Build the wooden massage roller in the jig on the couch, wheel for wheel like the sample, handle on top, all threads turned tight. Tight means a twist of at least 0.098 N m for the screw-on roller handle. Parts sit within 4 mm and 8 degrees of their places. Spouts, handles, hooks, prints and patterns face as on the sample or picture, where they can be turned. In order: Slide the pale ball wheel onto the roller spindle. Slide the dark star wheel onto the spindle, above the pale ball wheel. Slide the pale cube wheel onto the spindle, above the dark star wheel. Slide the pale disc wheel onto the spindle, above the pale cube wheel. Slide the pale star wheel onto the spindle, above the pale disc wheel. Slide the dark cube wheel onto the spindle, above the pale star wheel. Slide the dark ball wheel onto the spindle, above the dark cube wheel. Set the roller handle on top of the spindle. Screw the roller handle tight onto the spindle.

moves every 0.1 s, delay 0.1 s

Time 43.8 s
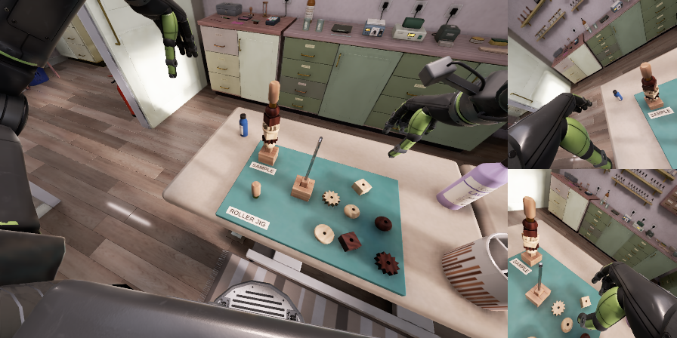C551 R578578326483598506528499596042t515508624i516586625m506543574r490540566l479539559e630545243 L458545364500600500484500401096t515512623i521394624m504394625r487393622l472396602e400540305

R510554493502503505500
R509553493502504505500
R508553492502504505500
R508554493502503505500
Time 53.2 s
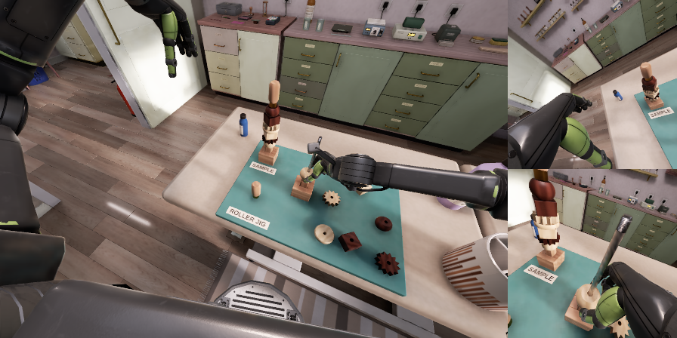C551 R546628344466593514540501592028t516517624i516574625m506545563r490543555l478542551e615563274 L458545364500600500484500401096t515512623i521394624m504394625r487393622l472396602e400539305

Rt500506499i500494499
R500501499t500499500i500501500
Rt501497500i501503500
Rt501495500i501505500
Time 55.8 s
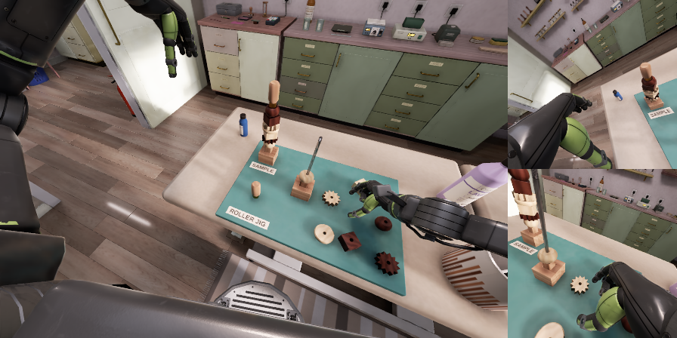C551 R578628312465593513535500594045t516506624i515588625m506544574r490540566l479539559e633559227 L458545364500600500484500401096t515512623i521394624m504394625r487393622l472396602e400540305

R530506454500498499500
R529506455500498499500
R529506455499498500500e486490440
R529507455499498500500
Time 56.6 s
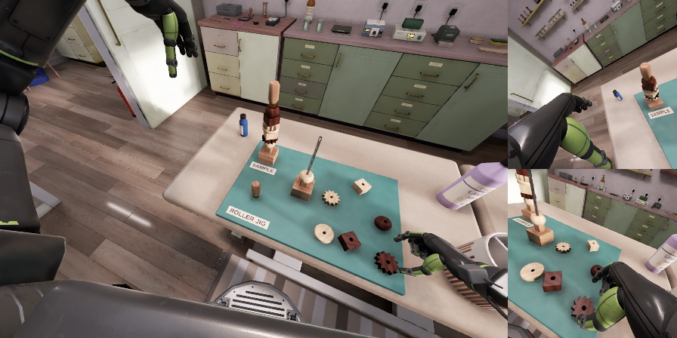C551 R599636281464593512530499595045t515506624i515588625m506544574r490540566l479539559e625551191 L458545364499600500484500401096t515512623i521394624m504394625r487393622l472396602e400540306

R499513499
R499508500
hold
hold
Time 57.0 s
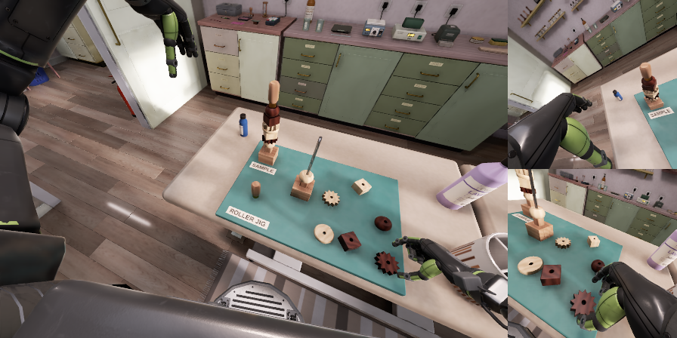C551 R599639280464593512529499596045t515506624i515588625m506544574r490540566l479539559e626553192 L458545364499600500484500401096t515512623i521394624m504394625r487393622l472396602e400540306

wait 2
R498502500
hold
R498502500
hold
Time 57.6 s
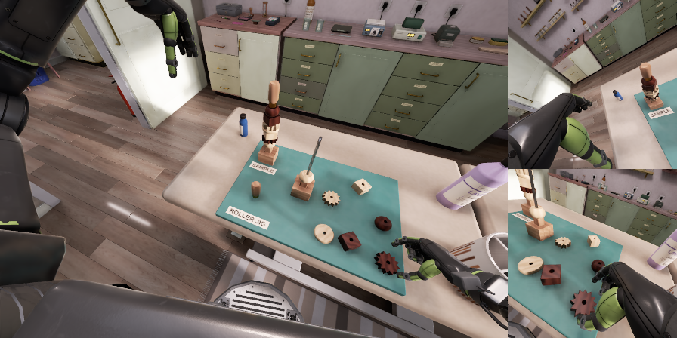C551 R599640280464593511529499596045t515506624i515588625m506544574r490540566l479539559e626553192 L458545364499600500484500401096t515512623i521394624m504394625r487393622l472396602e400540306

hold
R499504500
R498507500
R497514499
R497521499499501499500
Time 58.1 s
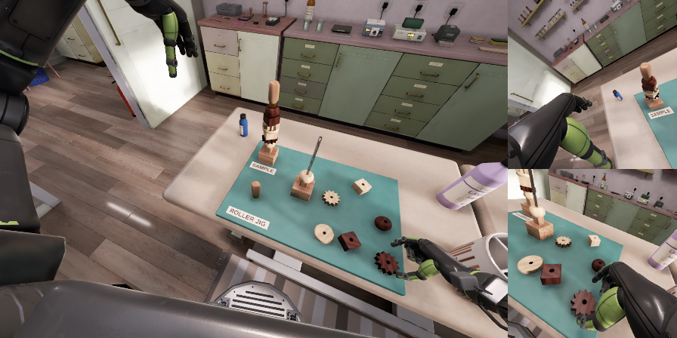C551 R599641281464593512529499596045t515506624i515588625m506544574r490540566l479539559e626555193 L458545364499600500484500401096t515512623i521394624m504394625r487393622l472396602e400540306

R498522500
R499520500
R499514499
R499508499
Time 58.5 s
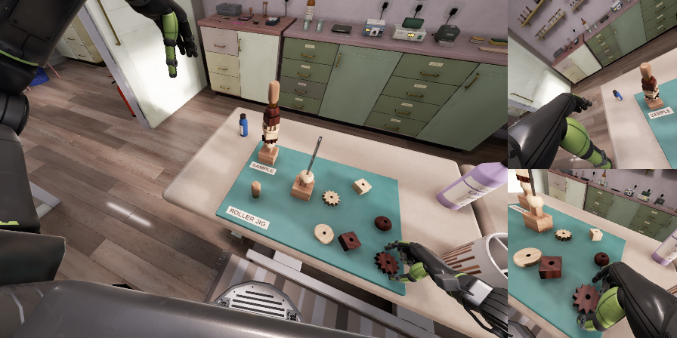C551 R598650280465593511530500595045t515506624i515588625m506544574r490540566l479539559e626561195 L458545364499600500484500401096t515512623i521394624m504394625r487393622l472396602e400540305

hold
hold
hold
Rt500505500i500495500
hold
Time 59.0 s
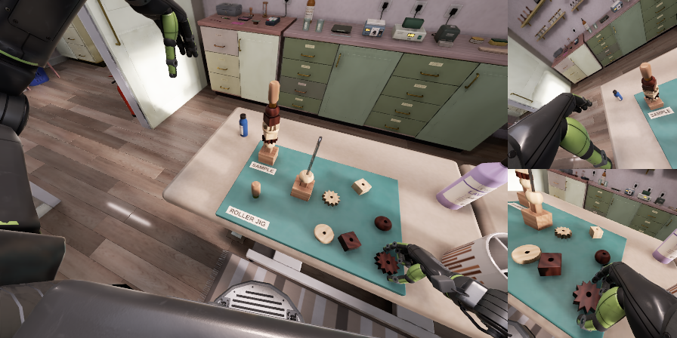C551 R598651280465593511530500595044t515507624i515587625m506544574r490540566l479539559e627561195 L458545364499600500484500401096t515512623i521394624m504394625r487393622l472396602e400540305

Ri500495500
Rt500504500i500495500
Ri500495500
Rt500504500i500495500
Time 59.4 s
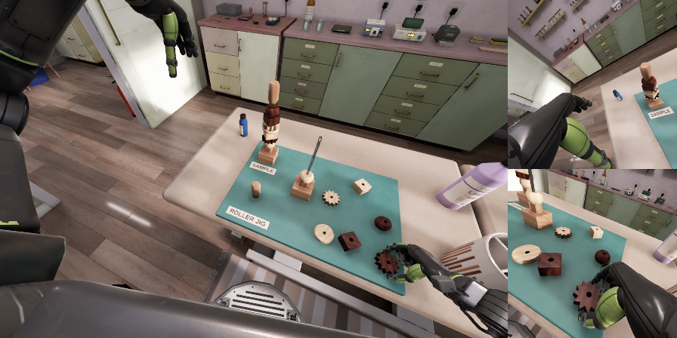C551 R598651280465593511530500595035t515512624i515580626m506544574r490540566l479539559e626561195 L458545364499600500484500401096t515512623i521394624m504394625r487393622l472396602e400540306

Rt500504500i500495500
Rt500499500i500499500
Rt500507499i500493499m500500499r500500499
Rt501515498i502485497m500500497r500500497l500500498
Rt501522496i502479495l501500497
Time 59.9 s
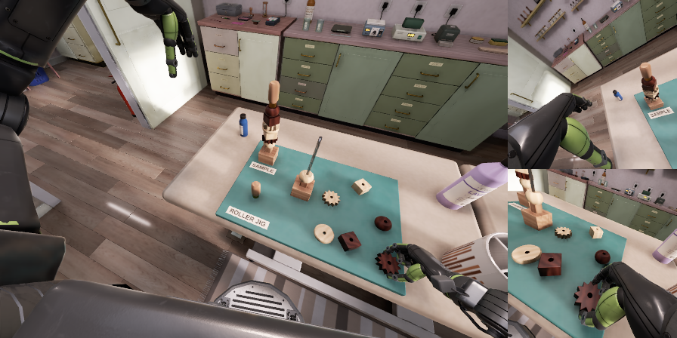C551 R598651280465593511530500595032t515514624i515577625m506544574r490540566l479539559e626561195 L458545364499600500484500401096t515512623i521394624m504394625r487393622l472396602e400540306

Ri502480496m500500497r500500497
Rt501522496i502478495m500500497r500500497l501501497
Rm500500497r500500497
Rm500500497r500500497l500500498
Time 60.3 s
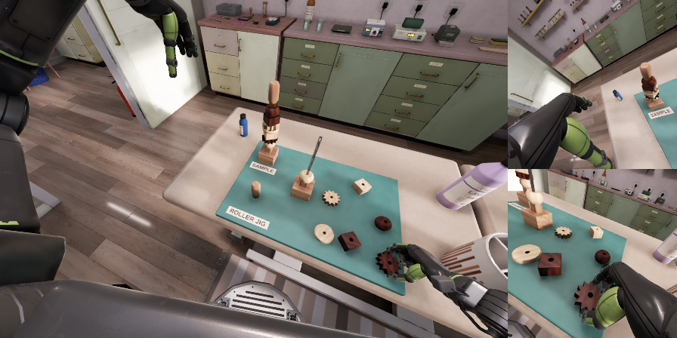C551 R598651280465593511530500595029t515516624i515576625m506544569r490540562l479540555e627561195 L458545364499600500484500401096t515512623i521394624m504394625r487393622l472396602e400540306

Rm500500497r500500497l500500498
hold
R498500500m500500497r500501498l500501498
R498497500
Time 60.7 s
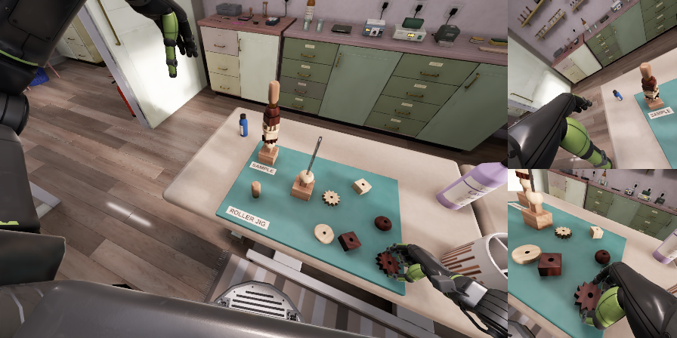C551 R598651280465593511530500595029t515516624i515576625m506544566r490540559l479540553e626561195 L458545364499600500484500401096t515512623i521394624m504394625r487393622l472396602e400540306

R498488501
R498476501500499500500t502522496m500501498r500501498l500501499
R495465505500498500500
R491459512500498500500
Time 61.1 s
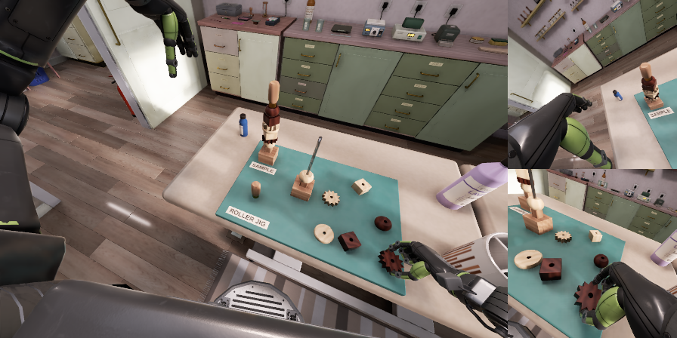C551 R598643281465593511529500596029t515516624i515575625m506544563r490541557l478541552e626554194 L458545364499600500484500401096t515512623i521394624m504394625r487393622l472396602e400540306

R485458520501498500500i502479496r499502499e500487502
R481462527501497500500e503500509
R478466532e508504518
R477468534500498500500e509507529
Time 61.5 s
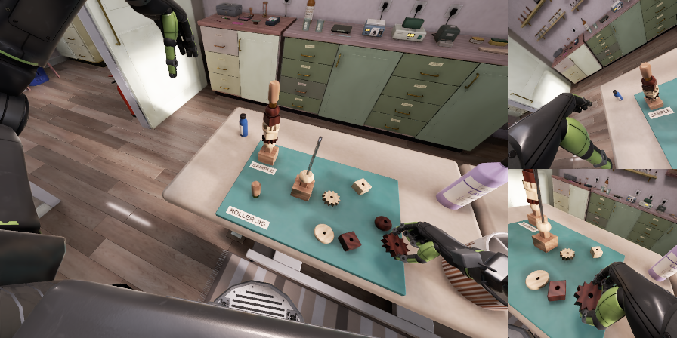C551 R592625290465593510526500597029t515516624i515575625m506545563r490543556l478541551e628552198 L458545364499600500484500401096t515512623i521394624m504394625r487393622l472396602e400539306

R477469536500498500500
R477471535500498501500
R477470535501498500500
R477470535501498500500
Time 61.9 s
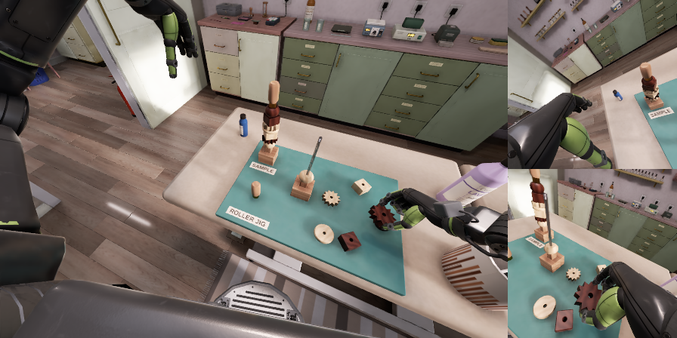C551 R582612305464593508523501597029t515516624i514575625m506545563r490543556l478541551e632556214 L458545364499600500484500401096t515512623i521394624m504394625r487393622l472396602e400540305

R477470534501498500500
R477470534500498500500
R477470534500498500500
R477470535501498500500
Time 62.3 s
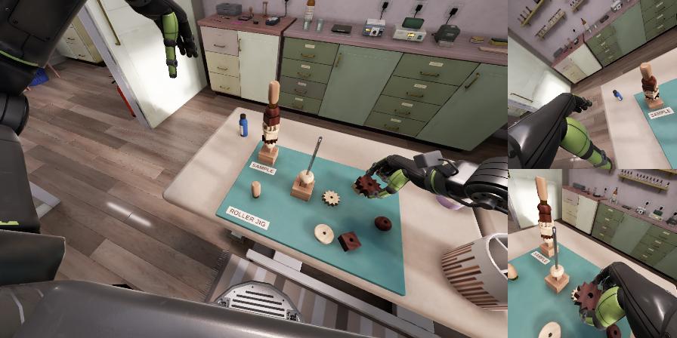C551 R573599320464593507519500598029t515516624i514575625m506545563r490543556l478541551e632556234 L458545364499600500484500401096t515512623i521394624m504394625r487393622l472396602e400540305

R477470534501498500500e491489547 Le502499501
R477470533500498500500
R480474529500498500500
R484479524
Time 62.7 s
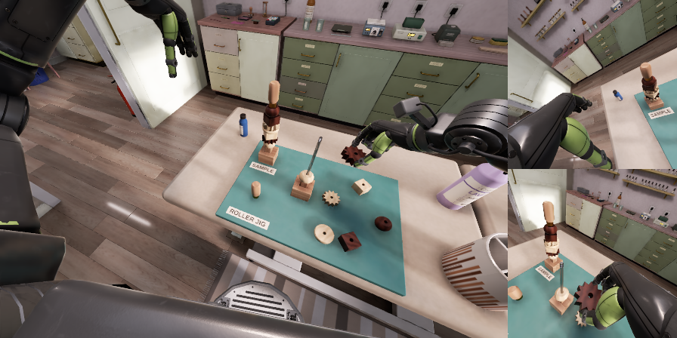C551 R563586335463593506516500599029t515516624i514575625m506545563r490543556l478541551e628552253 L458545364499600500484500401096t515512623i521394624m504394625r487393622l472396602e400540305

R488485517501499500500 L500500498
R492490510
R496495505
R498498502
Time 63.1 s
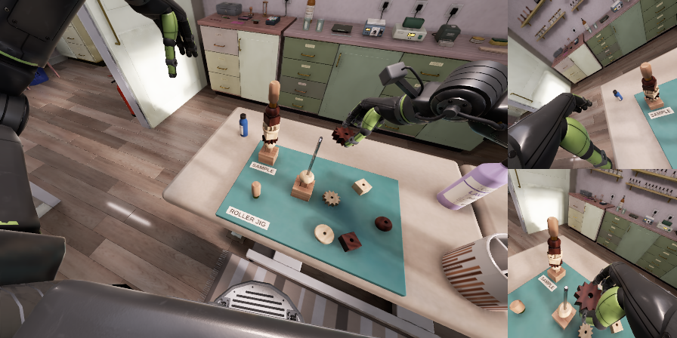C551 R559580342463593506515500599029t515516624i514575625m506545563r490543556l478541551e625550259 L458545364500600500484500401096t515512623i521394624m504394625r487393622l472396602e400540305

hold
R500500500
hold
hold
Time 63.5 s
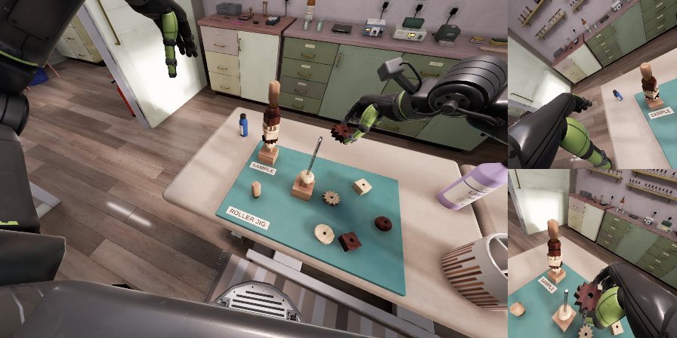C551 R559579342463593506515500599029t515516624i514575625m506545563r490543556l478541551e624550260 L458545364500600500484500401096t515512623i521394624m504394625r487393622l472396602e400540305

hold
hold
hold
R501500498
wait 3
R496501499500500499500
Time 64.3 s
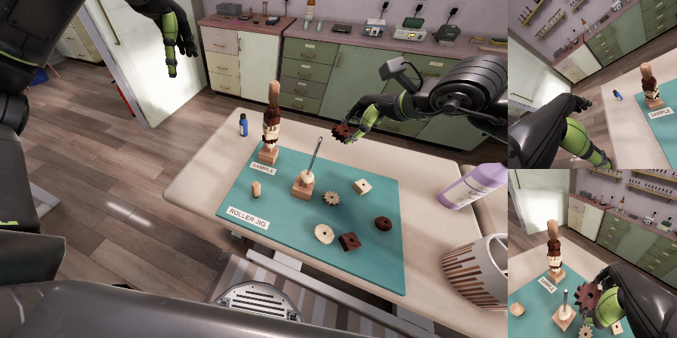C551 R559579342463593506515500599029t515516624i514575625m506545563r490543556l478541551e625550260 L458545364500600500484500401096t515512623i521394624m504394625r487393622l472396602e400540305

R490501500500499498500
R478500502500498497500
R468500504501498495500
R471502503501499495500
